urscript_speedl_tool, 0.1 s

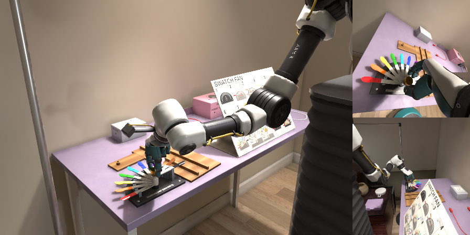R -67 435 753, 1 100 0, -34 1 94, 35, tips 16 21 125, 24 72 126, 7 70 125, -10 41 60, -22 40 54. Base. Camera 508, 0 34 94, 100 1 0

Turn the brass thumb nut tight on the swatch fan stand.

speedl(in_tool([0.005, 0.001, -0.002, 0.00, 0.00, -2.14]), a=5)
rq_move(164)
set_thumb([0.000, 0.000, 0.000])
set_index([0.000, 0.000, 0.000])
set_middle([0.000, 0.000, 0.000])
set_ring([0.000, 0.000, 0.000])
set_little([0.000, 0.008, 0.030])
set_base([0.000, 0.000, 0.00])
